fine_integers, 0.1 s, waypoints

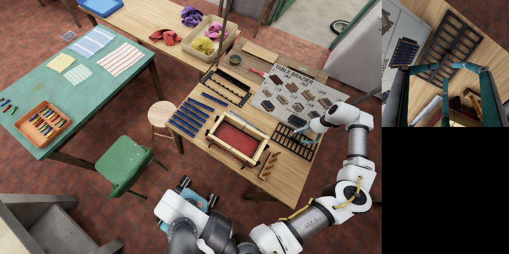R 726 -339 83, -1 1 -100, -100 0 1, 44, tips 0 -28 200, 25 14 199, -24 15 200. Base. Camera 105 24 972, 34 22 -91, 53 -85 -1
72561,-33905,8347,-22221,22194,204,4409,0,-2832,19960,2473,1412,19943,-2445,1472,19960,0,0,0

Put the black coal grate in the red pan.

73145,-35446,5574,-21652,22754,89,4481,0,-2811,19963,2469,1400,19949,-2433,1477,19966,-52,-33,3
